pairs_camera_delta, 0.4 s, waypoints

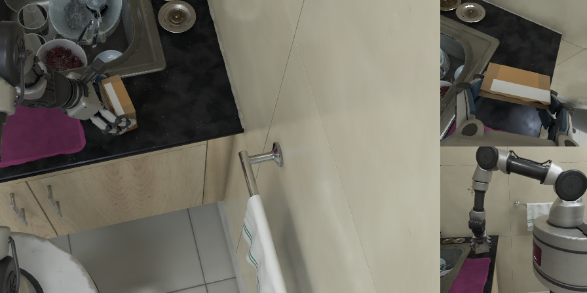R -233 -92 1644, 48 10 87, 42 85 -33, 98. Camera 1543, 5 -38 -92

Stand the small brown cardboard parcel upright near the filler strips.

position x=+0 y=+0 z=+1 grip=+22
